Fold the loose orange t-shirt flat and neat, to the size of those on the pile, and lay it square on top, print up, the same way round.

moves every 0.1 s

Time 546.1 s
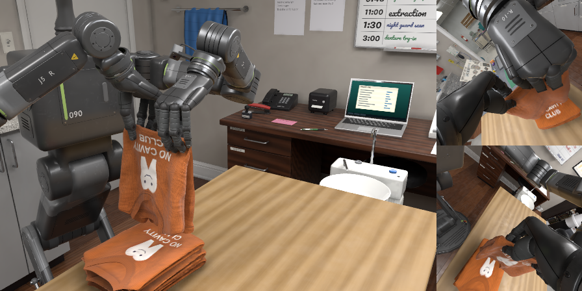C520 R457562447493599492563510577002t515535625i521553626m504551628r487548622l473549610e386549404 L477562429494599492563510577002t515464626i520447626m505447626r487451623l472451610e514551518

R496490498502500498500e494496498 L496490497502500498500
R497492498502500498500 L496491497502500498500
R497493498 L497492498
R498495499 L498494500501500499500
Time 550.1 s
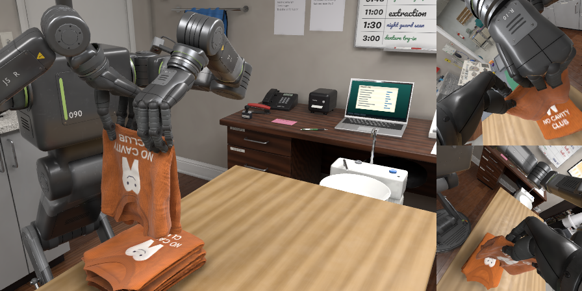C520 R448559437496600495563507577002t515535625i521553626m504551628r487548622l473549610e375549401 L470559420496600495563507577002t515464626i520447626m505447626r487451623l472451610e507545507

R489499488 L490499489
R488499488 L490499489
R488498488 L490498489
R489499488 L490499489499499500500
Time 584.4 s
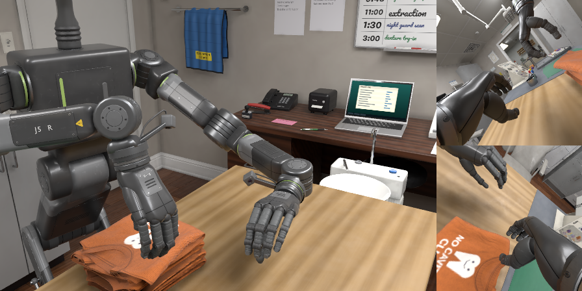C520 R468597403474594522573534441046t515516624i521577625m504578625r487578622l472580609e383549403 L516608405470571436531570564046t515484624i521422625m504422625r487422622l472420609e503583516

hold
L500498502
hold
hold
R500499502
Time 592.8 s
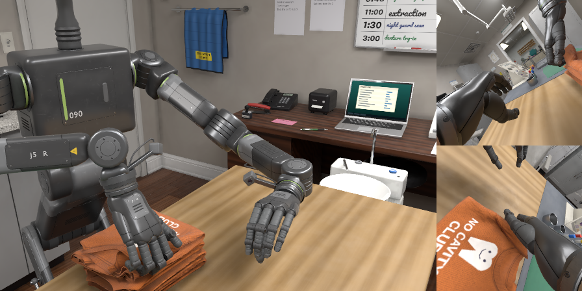C520 R460613412475595521573532440000t564596579i523581605m505584611r487579606l468569591e375557402 L517608405470571436530571564046t515484624i521422625m504422625r487422622l472420609e503583516

R497501503
R497500503499500498500
R496500504
R495500504499500499500
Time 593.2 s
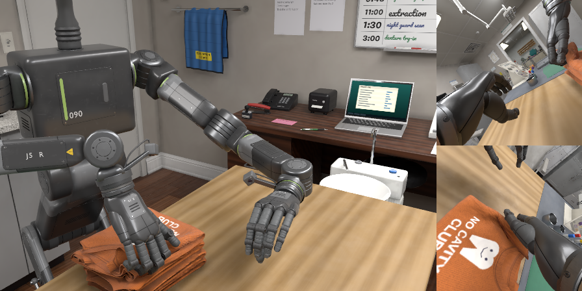C520 R459614413478596519574529439000t564596579i523581605m505584611r487579606l468569591e373557402 L517608406470571436530571564046t515484624i521422625m504422625r487422622l472420609e503583516

R495500505
R495499505
R495499505
R495499504
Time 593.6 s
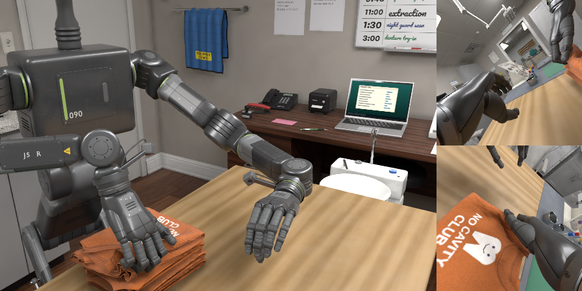C520 R457614414479596518574528439000t564596579i523581605m505584611r487579606l468569591e372558402 L517608406470571436530571564046t515484624i521422625m504422625r487422622l472420609e503583516

R495499504
R495499504
R496499504500500501500
R497499504
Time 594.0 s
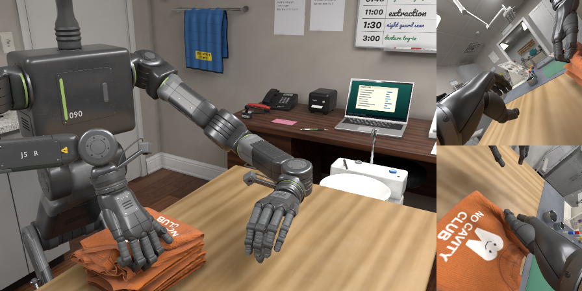C520 R455614416478596518574528439000t564596579i523581605m505584611r487579606l468569591e370558401 L516608405470571436530571564046t515484624i521422625m504422625r487422622l472420609e503583516

R497498503
R497498503501500500500
hold
hold
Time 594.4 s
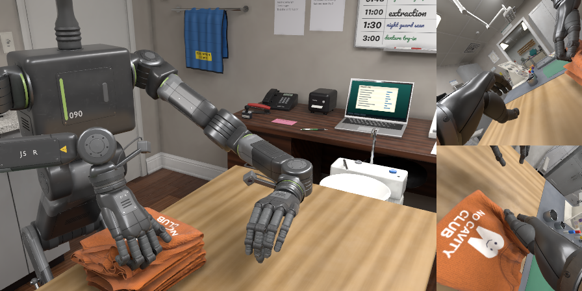C520 R454614417478596519574529439000t564596579i523581605m505584611r487579606l468569591e370558401 L517608405470571436530571564046t515484624i521422625m504422625r487422622l472420609e503583516

hold
hold
R501500500
R503501498
R504501497499500501500
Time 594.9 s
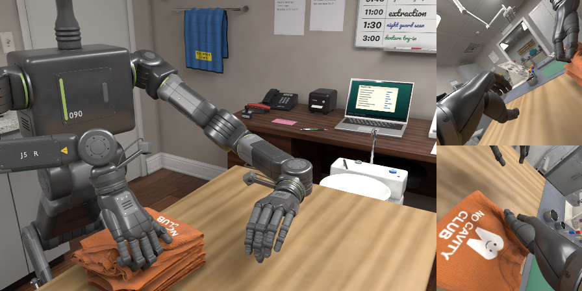C520 R455614416478596519574529439000t564596579i523581605m505584611r487579606l468569591e370558401 L516608405470571436530571564046t515484624i521422625m504422625r487422622l472420609e503583516

R505500497
R505499496
R506499496
R507499496500499500500
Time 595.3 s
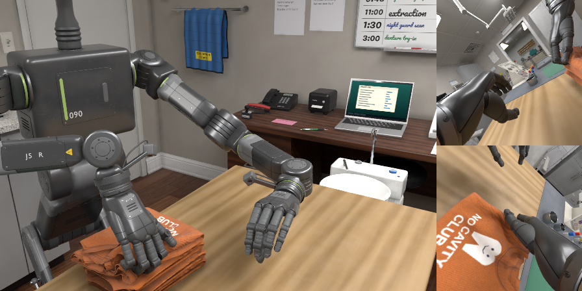C520 R457615414477596518574530439000t564596579i523581605m505584611r487579606l468569591e373558402 L516608405470571436530571564046t515484624i521422625m504422625r487422622l472420609e503583516

R507499495501499501500
R507499494
R508498494
R508498494
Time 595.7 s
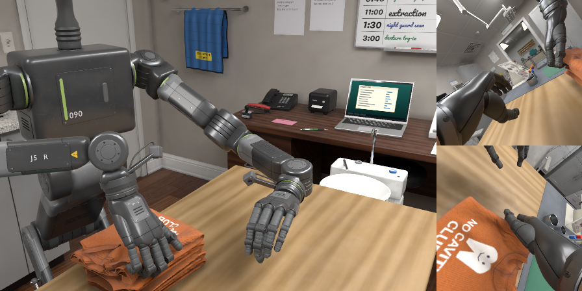C520 R460615412476595519574531440000t564596579i523581605m505584611r487579606l468569591e375558402 L517608405470571436530571564046t515484624i521422625m504422625r487422622l472420609e503583516

R508498494500500500500
R508498494
R509497494501501501500
R509496494
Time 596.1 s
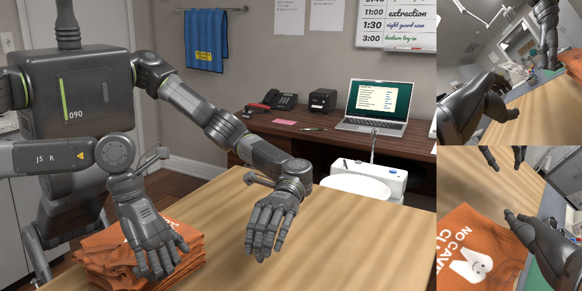C520 R464614408475595521573533440000t564596579i523581605m505584611r487579606l468569591e379558403 L517608405470571436530571564046t515484624i521422625m504422625r487422622l472420609e503583516

R508496494
R507496495e507494501
R506495495e507494501
R506494495500500500500
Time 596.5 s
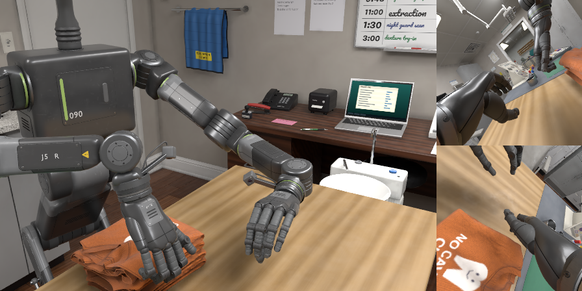C520 R467613406475595521573533440000t564596579i523581605m505584611r487579606l468569591e382556403 L517608405470571436530571564046t515484624i521422625m504422625r487422622l472420609e503583516

R505494496
R505492497500500501500
R504491497
R504491497
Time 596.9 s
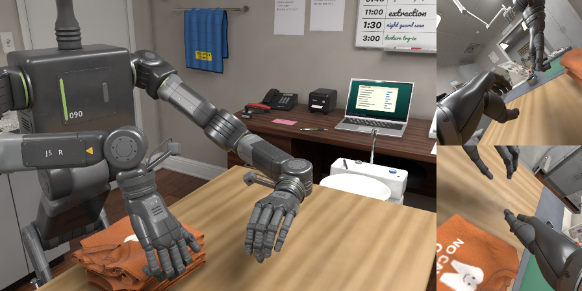C520 R469610404474594521573534440000t564596579i523581605m505584611r487579606l468569591e385555404 L517608406470571436530571564046t515484624i521422625m504422625r487422622l472420609e503583516

R503491498
R503491498
R502491498501500500500
R502492499
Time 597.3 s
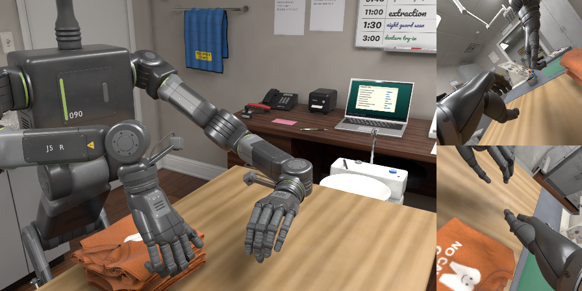C520 R471607403474594521573534440000t564596579i523581605m505584611r487579606l468569591e386554404 L517608406470571436530571564046t515484624i521422625m504422625r487422622l472420609e503583516

R501493500
R501495500
hold
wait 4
Ri500502501
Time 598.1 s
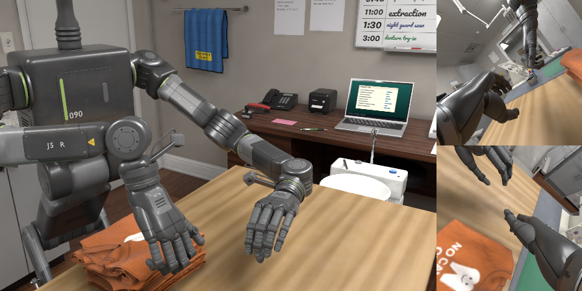C520 R471606403474594522573534440000t564596579i523581605m505584611r487579606l468569591e387553404 L517608406470571436530571564046t515484624i521422625m504422625r487422622l472420609e503583516

Rt498502499i500517507m500510506r500503502
Rt497504497i502540506m500532509r499520508l499508505
Rt496505497i502549498m500551503r498543506l496526508
Rt493507496i502539489m500552490r496556493l494543501
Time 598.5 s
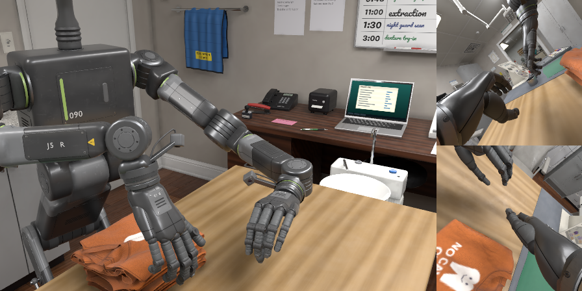C520 R471606403474594522573534440012t561600577i525627610m504626619r485610615l466586599e387553404 L517608406470571436530571564046t515484624i521422625m504422625r487422622l472420609e503583516

Rt496504498i501521488m500535485r497544484l494543489
Rt495503499i501509492m500517487r498522486l497524490
Rt497501500i501506493m500508492r499508492l498510492
Rl499504496
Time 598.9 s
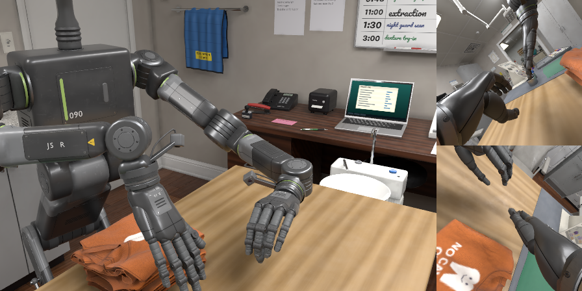C520 R471606403474594522573534440028t556603575i526641599m504651604r482643599l461619589e387553404 L517608406470571436530571564046t515484624i521422625m504422625r487422622l472420609e503583516

R498498502499500500500r500502498
R495497503498500498500
R492496504497499496500
R491497505497499496500i500500501
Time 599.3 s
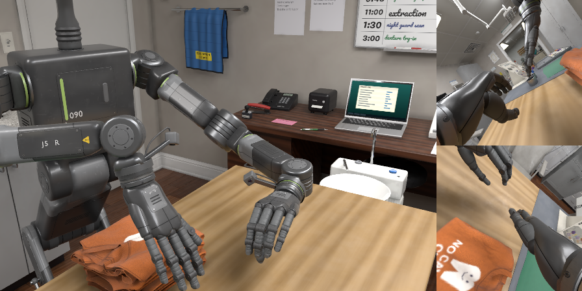C520 R469605404477595519574530440030t555604575i527643596m504654602r482645597l460622586e384553404 L517608406470571436530571564046t515484624i521422625m504422625r487422622l472420609e503583516

R491497505496500496500
R491497506496500495500
R490497505495500494500
R489497506495500494500
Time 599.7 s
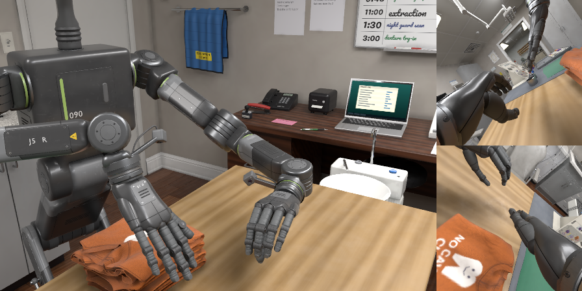C520 R466604405484598513576520438030t555604575i527643597m504654602r482645597l460622586e377553402 L517608406470571436530571564046t515484624i521422625m504422625r487422622l472420609e503583516

R488498507495500494500i500500499
R488498507495500494500
R488498507495500493500
R488498507494500493500i500501500
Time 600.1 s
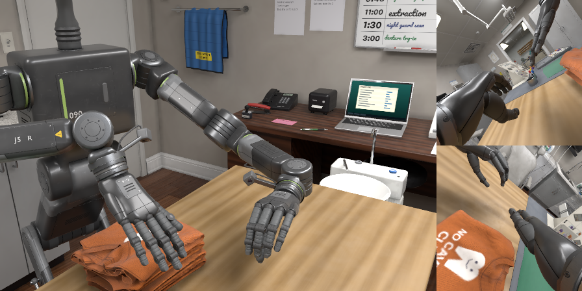C520 R462604407492599506577510437030t555604575i527643597m504654602r482645597l460622586e370554401 L516608406470571436530571564046t515484624i521422625m504422625r487422622l472420609e503583516

R487499507494500493500e483500499
R487500508494500493500
R488500508495500493500
R487502509495500494500
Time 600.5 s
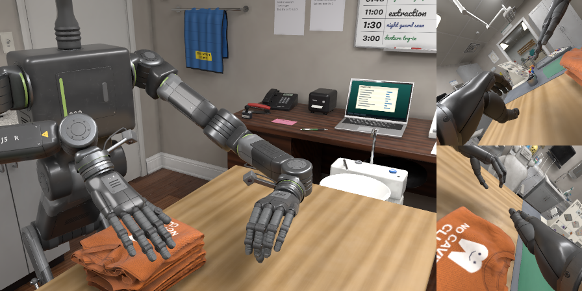C520 R457604410503600497577496437030t555604575i527644597m504654602r482645597l460622585e362555401 L516608405470571436530571564046t515484624i521422625m504422625r487422622l472420609e503583516

R487503510496500494500
R487504510496500494500
R488506511495500494500
R489507510495500494500
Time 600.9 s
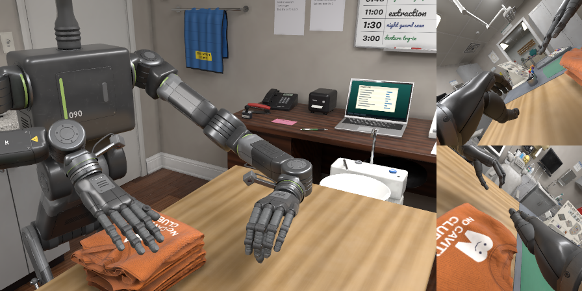C520 R453606413512599490577485437030t555604575i527644597m504654602r482645597l460622585e356558401 L516608405470571436530571564046t515484624i521422625m504422625r487422622l472420609e503583516

R490508510495500495500
R490508508495500495500
R492509508496500495500
R493509506496500496500
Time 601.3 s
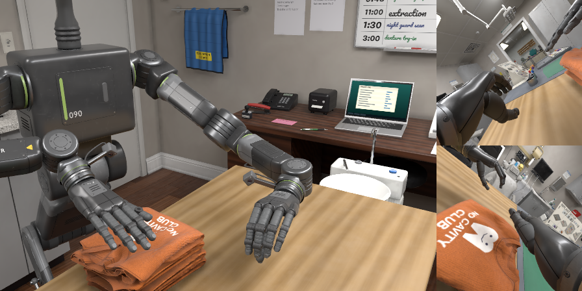C520 R449610416519597484575476438030t555604575i527644597m504654602r482645597l460622585e351562402 L516608405470571436530571564046t515484624i521422625m504422625r487422622l472420609e503583516

R494510505497500497500
R495510505498500497500
R496512505499499498500
R497511504498499498500e497505502
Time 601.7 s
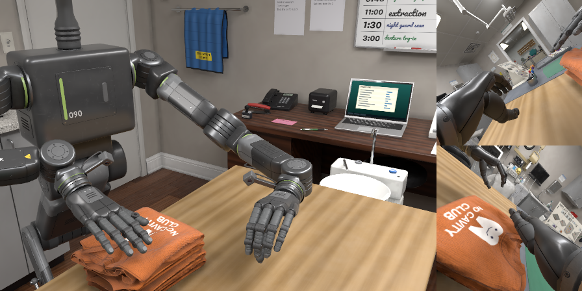C520 R448615417522596482575471440030t555604575i527644597m504654602r482645597l460622585e349566403 L516608405470571436530571564046t515484624i521422625m504422625r487422622l472420609e503583516

R497511503e499504501
R498510502499500499500
R499510501
R500509500
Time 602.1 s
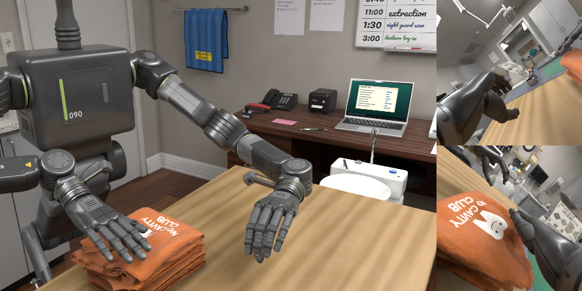C520 R447619417523595481574470440030t555604575i527644597m504654602r482645597l460622585e348568404 L516608405470571436530571564046t515484624i521422625m504422625r487422622l472420609e503583516

R500508501
R500508502
R500507501
R500506501
